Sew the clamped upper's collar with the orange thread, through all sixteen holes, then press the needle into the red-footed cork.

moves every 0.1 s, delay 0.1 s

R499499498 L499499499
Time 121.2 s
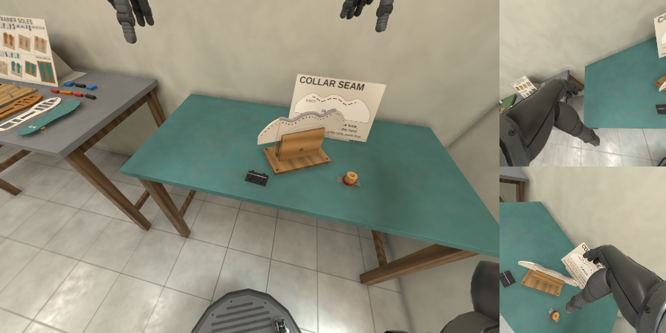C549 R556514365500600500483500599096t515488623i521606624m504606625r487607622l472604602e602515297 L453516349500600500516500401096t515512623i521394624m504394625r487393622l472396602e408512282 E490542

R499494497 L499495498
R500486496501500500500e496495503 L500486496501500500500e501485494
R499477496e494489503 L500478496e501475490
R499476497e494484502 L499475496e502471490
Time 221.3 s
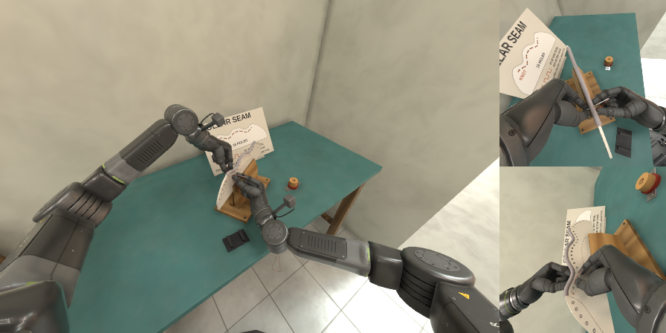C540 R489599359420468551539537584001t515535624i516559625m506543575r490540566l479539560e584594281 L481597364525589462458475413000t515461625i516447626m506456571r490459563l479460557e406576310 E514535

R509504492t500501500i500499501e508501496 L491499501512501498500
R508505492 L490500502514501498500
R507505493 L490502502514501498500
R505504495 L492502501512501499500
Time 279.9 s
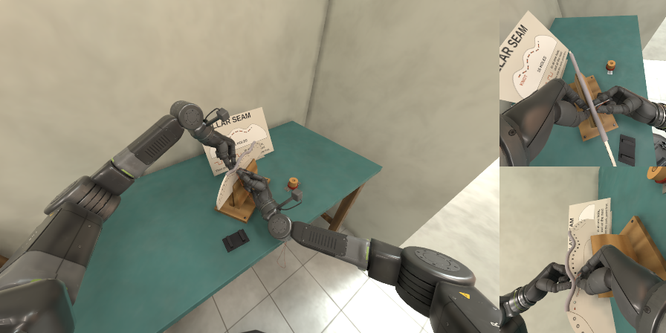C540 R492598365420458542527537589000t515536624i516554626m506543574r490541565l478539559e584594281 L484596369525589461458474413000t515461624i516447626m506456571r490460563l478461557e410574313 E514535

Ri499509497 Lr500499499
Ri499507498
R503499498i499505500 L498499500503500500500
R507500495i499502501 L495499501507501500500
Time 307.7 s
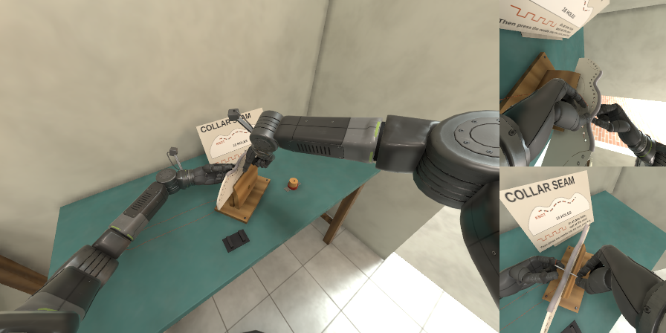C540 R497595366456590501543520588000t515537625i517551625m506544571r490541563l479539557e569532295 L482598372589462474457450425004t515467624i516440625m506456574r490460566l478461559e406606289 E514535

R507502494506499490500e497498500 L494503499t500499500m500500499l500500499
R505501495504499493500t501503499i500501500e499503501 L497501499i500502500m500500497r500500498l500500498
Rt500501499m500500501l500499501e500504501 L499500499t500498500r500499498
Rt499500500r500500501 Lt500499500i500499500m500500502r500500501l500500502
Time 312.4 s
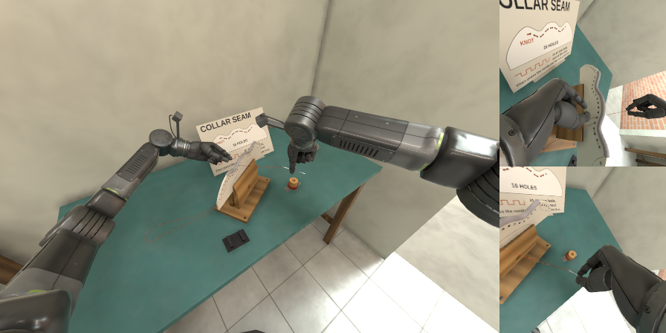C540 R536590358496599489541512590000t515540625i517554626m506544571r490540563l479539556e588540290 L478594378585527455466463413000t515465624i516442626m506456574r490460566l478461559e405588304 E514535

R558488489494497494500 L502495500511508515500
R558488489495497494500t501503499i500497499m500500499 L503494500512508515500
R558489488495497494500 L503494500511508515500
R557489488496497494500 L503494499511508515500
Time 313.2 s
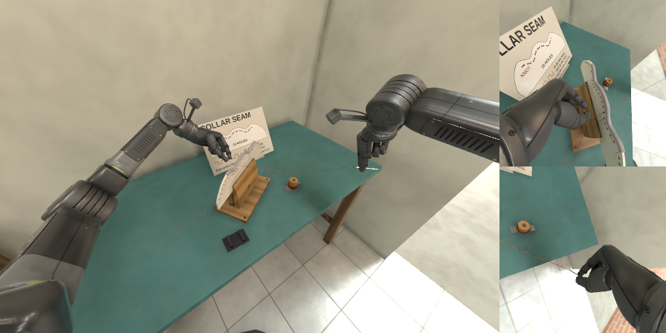C541 R582581349514596478536516592000t515540625i516554626m506544570r490540563l479539556e612534273 L478593378554570454460473412000t515465624i516442626m506456574r490460566l478461559e408576311 E514535

R557490485497497492500 L501499498504504507500
R558490484497497492500
R557490484497497492500
R556490483498497492500
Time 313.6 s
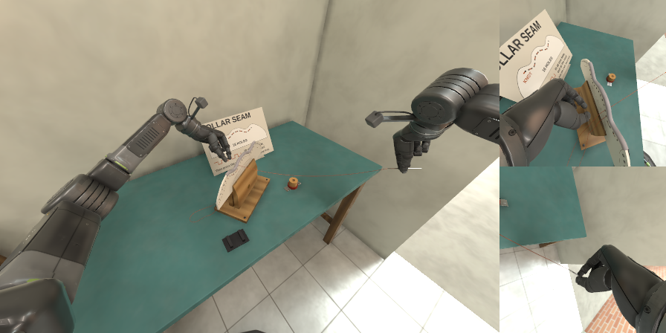C540 R606577343524594474533517593000t515540625i516554626m506544570r490540563l479539556e620534263 L478593378546576455458474413000t515465624i516442626m506456574r490460566l478461559e409573313 E514535

R555490483498497491500e514498476
R555491482498497491500e513498476
R555490482498497490500e512501477
R556491481498497490500e512504477
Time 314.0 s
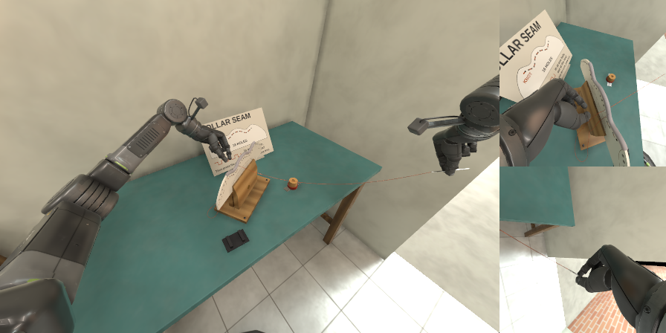C540 R628574337536589473531516594000t515540625i516554626m506544570r490540563l479539556e626534253 L478593379546576455458474413000t515465624i516442626m506456574r490460566l478461559e409573313 E514535

R555490480497497490500e510503479
R554490479497498490500e509502477
R554491478497498489500e508503480 L499500499
R554489479498498488500e508504478
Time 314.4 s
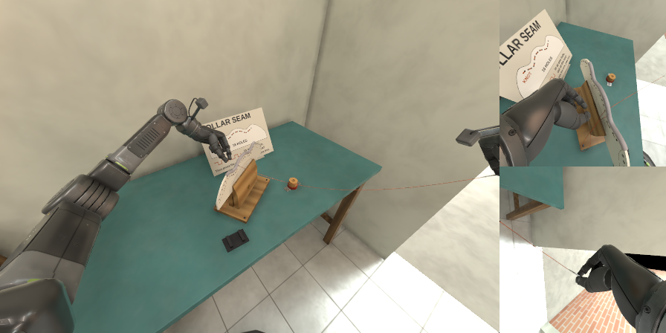C540 R651570329549582471530515594000t515540625i516554626m506544570r490540563l479539556e630535244 L478593378546576455458474413000t515465624i516442626m506456574r490460566l478461559e409573313 E514535

R553489478498498488500e507504479
R552489477498498488500e506503481
R552490476497499488500
R551488475497499487500
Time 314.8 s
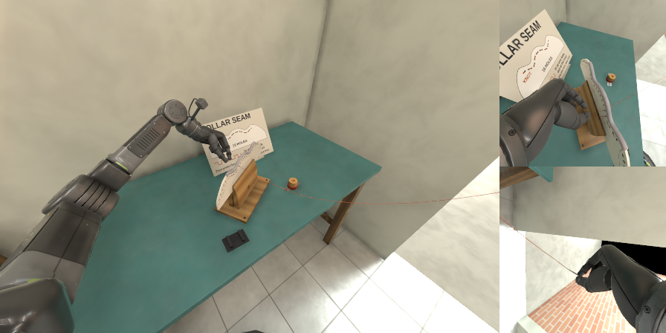C540 R673566321562572470530513594000t515540625i516554626m506544570r490540563l479539556e633537236 L478593379546576455458474413000t515465624i516442626m506456574r490460566l478461559e409573314 E514535

R551488474496499487500
R550488473496499486500
R549487472496499486500
R548487470495499486500
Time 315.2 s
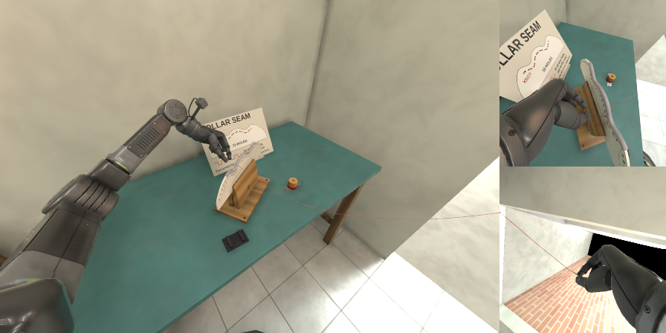C540 R694562311575558467531513594000t515540625i516554626m506544570r490540563l479539556e635539229 L478593379546576455458474413000t515465624i516442626m506456574r490460566l478461559e409573314 E514535

R548487469495499486500
R547486468495499485500e502503486
R546486466495500485500
R544484465494500485500
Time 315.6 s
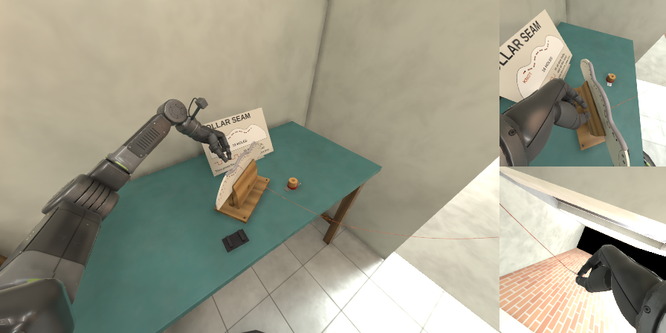C540 R714556298584540465533513594000t515540625i516554626m506544570r490540563l479539556e636541223 L478593379546576455458474413000t515465624i516442626m506456574r490460566l478461559e409573314 E514535

R542483463494500485500
R540482462495500485500
R537482461496500486500
R534482461496500487500
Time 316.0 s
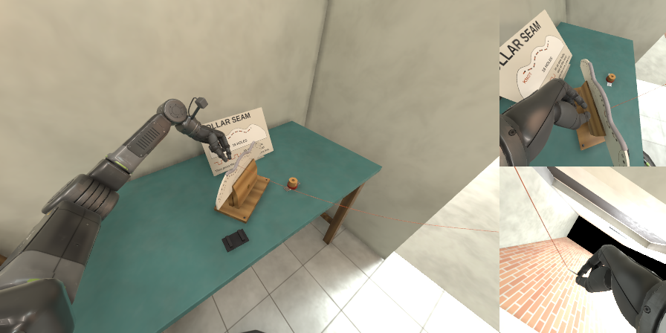C540 R732549283590520462536514592000t515540625i516554626m506544570r490540563l479539556e636544217 L478593379546576455458474413000t515465624i516442626m506456574r490460566l478461559e409573314 E514535

R528484464497501489500
R521487471498501492500
R512491481499500495500
R505494491
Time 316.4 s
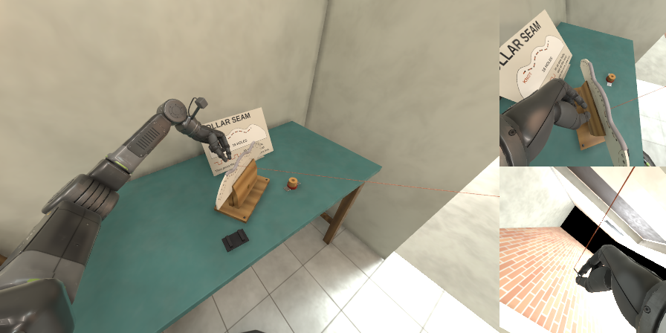C540 R743543271592507460539512591000t515540625i516554626m506544570r490540563l479539556e636546213 L478593379546576455458474413000t515465624i516442626m506456574r490460566l478461559e409573314 E514535

hold
hold
hold
hold
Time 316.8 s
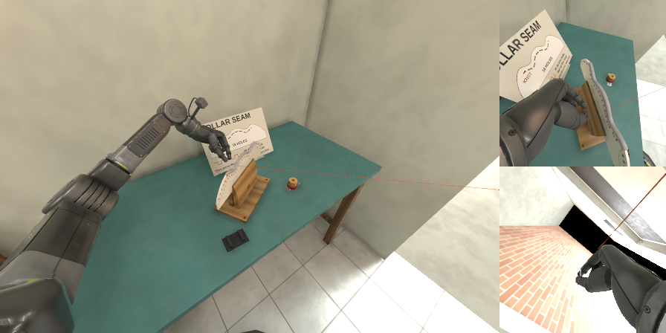C540 R744543269592505461538512592000t515540625i516554626m506544570r490540563l479539556e636546212 L478593379546576455458474413000t515465624i516442626m506456574r490460566l478461559e409573314 E514535

hold
R497498499 L498499499
R496498499 L497500499
hold
hold
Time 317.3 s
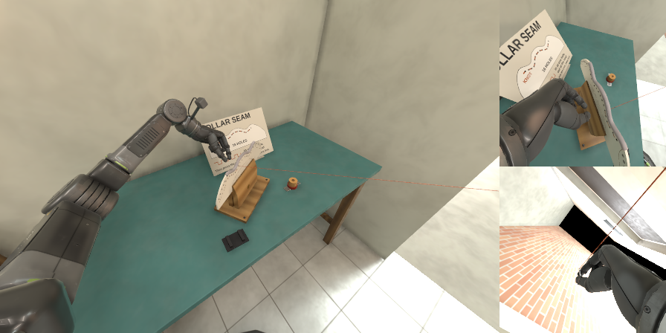C540 R743543269592505461538512592000t515540625i516554626m506544570r490540563l479539556e636546211 L478593379546576455458474413000t515465624i516442626m506456574r490460566l478461559e409573314 E514535

hold
hold
R498498499
hold
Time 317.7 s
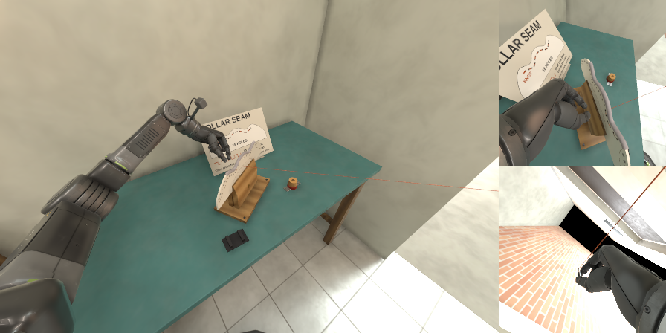C540 R743543269592505461538512592000t515540625i516554626m506544570r490540563l479539556e636546211 L478593379546576455458474413000t515465624i516442626m506456574r490460566l478461559e408573314 E514535

hold
R493502506503500503500
R487505514506499506500
R479509523509498509500
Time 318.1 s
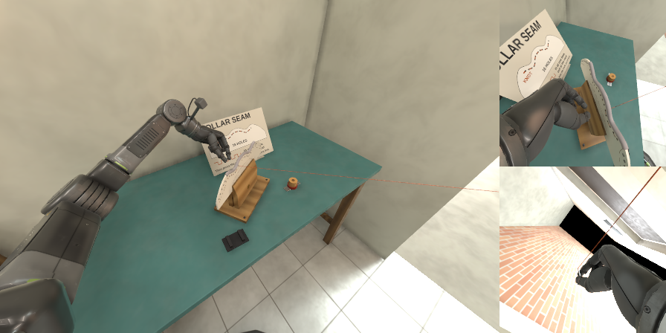C540 R742543270592507461538511592000t515540625i516554626m506544570r490540563l479539556e636546211 L478593379546576455458474413000t515465624i516442626m506456574r490460566l478461559e408573314 E514535

R474511527511497512500
R470513530513497514500
R468513531513497515500e499495505
R466514531513497515500e499494505
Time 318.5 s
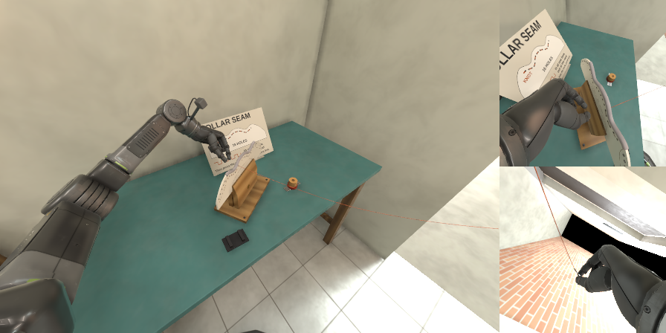C540 R733549281591526467534504594000t515540625i516554626m506544570r490540563l479539556e636546212 L478593379546576455458474413000t515465624i516442626m506456574r490460566l478461559e409573314 E514535

R465513530513497515500
R464514529512497516500
R464512529512498517500
R463512529512498517500
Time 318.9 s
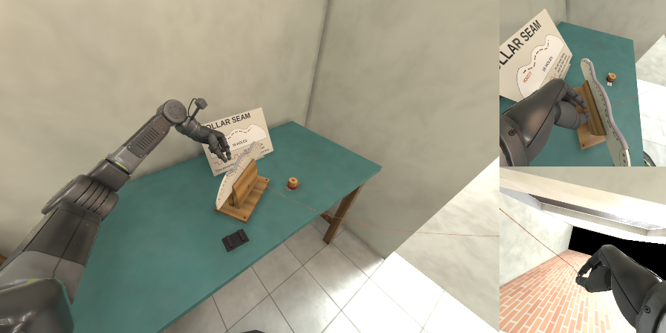C540 R720556294584550477530494595000t515540625i516554626m506544570r490540563l479539556e636545214 L478593379546576455458474413000t515465624i516442626m506456574r490460566l478461559e409573314 E514535

R462512528512498517500
R461512527511497517500
R461512527511497517500
R460513527510498517500
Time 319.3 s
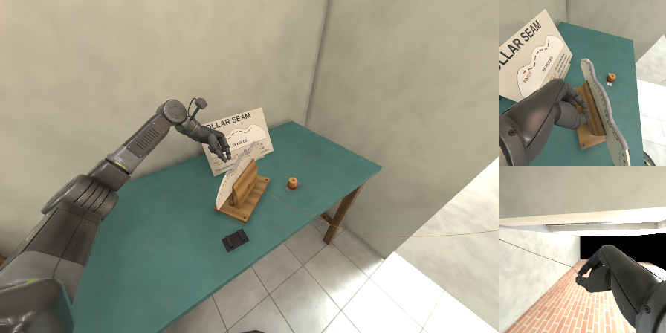C540 R705562306570571489530485594000t515540625i516554626m506544570r490540563l479539556e636544216 L478593379546576455458474413000t515465624i516442626m506456574r490460566l478461559e409573313 E514535

R460512526510499517500
R458512526510498518500e498495507
R458512525510498518500e500496507
R459511524509498518500
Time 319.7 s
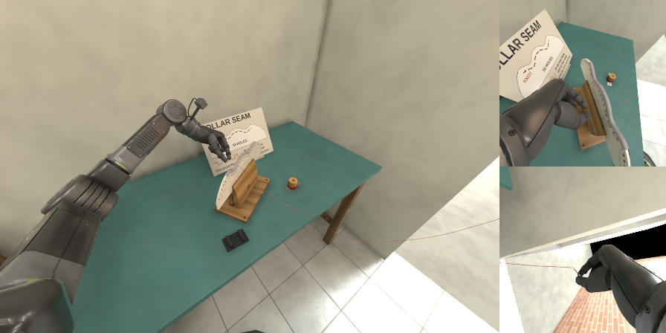C540 R688569317551586501531480593000t515540625i516554626m506544570r490540563l479539556e636544219 L478593379546576455458474413000t515465624i516442626m506456574r490460566l478461559e409573313 E514535

R460512524509498518500
R459512524509499518500
R459512523508499519500
R458511522508499519500
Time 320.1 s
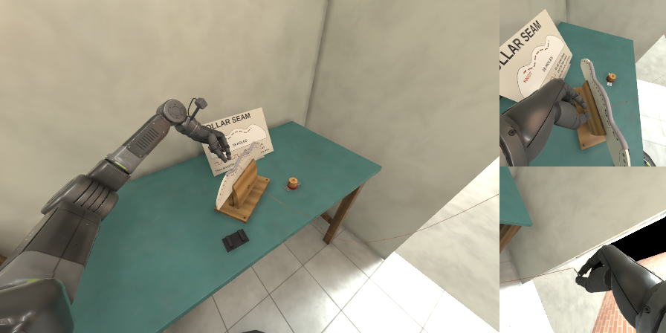C540 R671574328528595514535476591000t515540625i516554626m506544570r490540563l479539556e636544222 L478593379546576455458474413000t515465624i516442626m506456574r490460566l478461559e409573313 E514535

R459511522508499519500
R459510522507499519500
R459510521507499519500e500499511
R459510520507499519500
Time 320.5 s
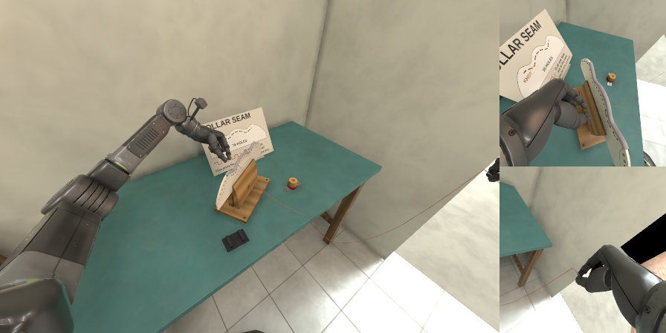C540 R654580337503597524540477589000t515540625i516554626m506544570r490540563l479539556e636545226 L478593379546576455458474413000t515465624i516442626m506456574r490460566l478461559e409573313 E514535

R459509519507499519500
R459509518506499519500
R459508518506499519500
R458509518506499520500
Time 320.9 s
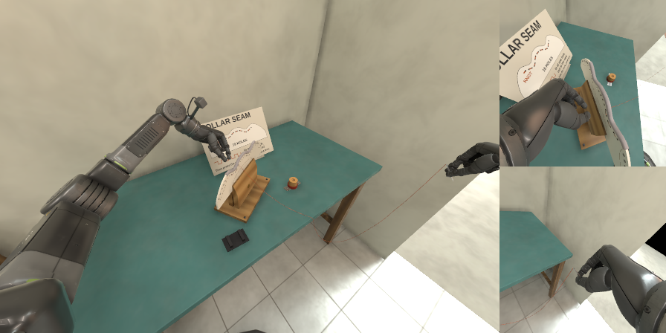C540 R637583345477592532545480587000t515540625i516554626m506544570r490540563l479539556e636546229 L478593378546576455458474413000t515465624i516442626m506456574r490460566l478461559e409573313 E514535

R458508517506499520500
R458508516505499520500
R459507515505500519500e497505514
R459507515505500519500e496504516
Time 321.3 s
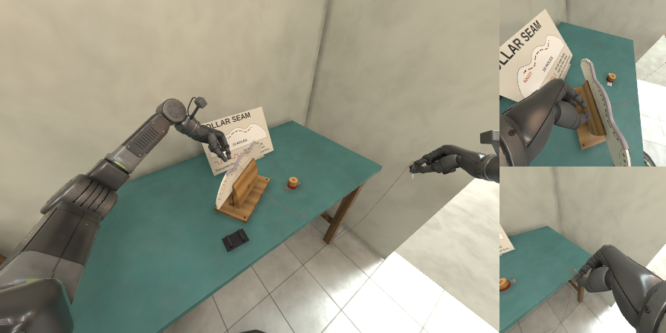C540 R619587353453580538548487587000t515540625i516554626m506544570r490540563l479539556e635549234 L478593378546576455458474413000t515465624i516442626m506456574r490460566l478461559e409573313 E514535

R458506515505500519500
R458506514505499520500
R458507513504499520500
R458506513504500520500
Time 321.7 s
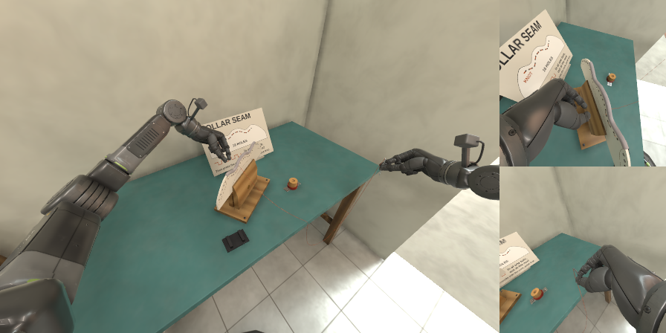C540 R602590360434562542550494586000t515540625i516554626m506544570r490540563l479539556e633552241 L478593379546576455458474413000t515465624i516442626m506456574r490460566l478461559e409573313 E514535

R457505512505500520500
R456505511505500520500
R456505510505500519500
R454504510505500520500
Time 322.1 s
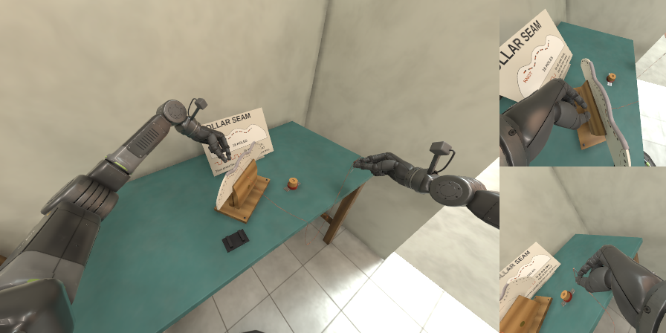C540 R585591365420539545550503586000t515540625i516554626m506544570r490540563l479539556e631559247 L478593379546576455458474413000t515465624i516442626m506456574r490460566l478461559e409573313 E514535

R455505509505500520500
R454505508505500520500
R454504506505501519500
R453502504505501519500
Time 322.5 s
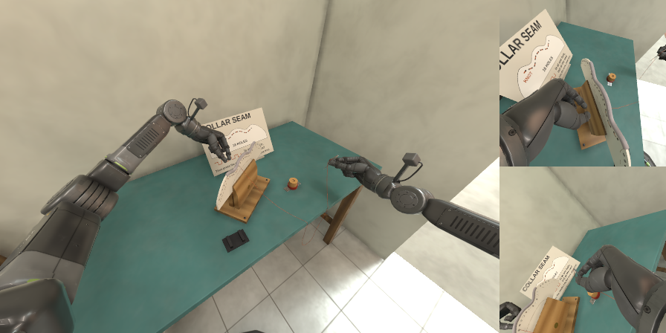C540 R567593369412512547548511587000t515540625i516554626m506544570r490540563l479539556e626568255 L478593379546576455458474413000t515465624i516442626m506456574r490460566l478461559e409573313 E514535

R452502503505501520500
R453502502504501520500 L500499499
R453502500504502520500
R454501498504503519500
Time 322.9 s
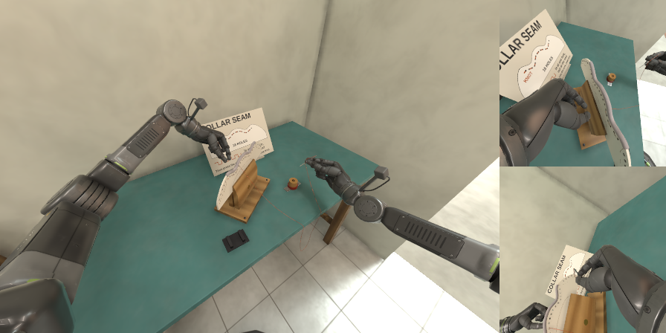C540 R548593371413486548545518587000t515540625i516554626m506544570r490540563l479539556e617578263 L478593379546576455458474413000t515465624i516442626m506456574r490460566l478461559e409573313 E514535

R453501497504503520500
R454500496504504520500e464530516
R454500494504504519500e461529515
R454499493503505519500e457529513
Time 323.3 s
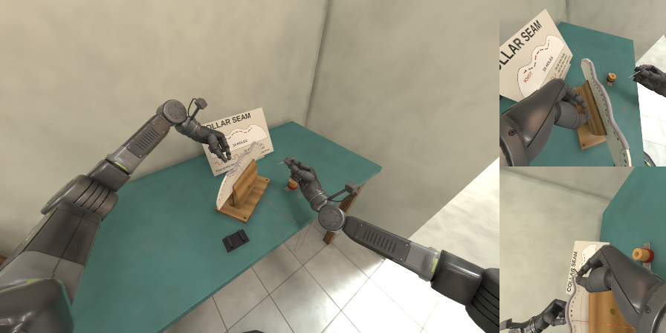C540 R530593370423461550543526587000t515540625i516554626m506544570r490540563l479539556e605591269 L478593379546576455458474413000t515465624i516442626m506456574r490460566l478461559e409573313 E514535

R455499492502505519500e454529510
R458499491501505517500e455525508
R464499491501505515500e459520506
R474498492501504511500
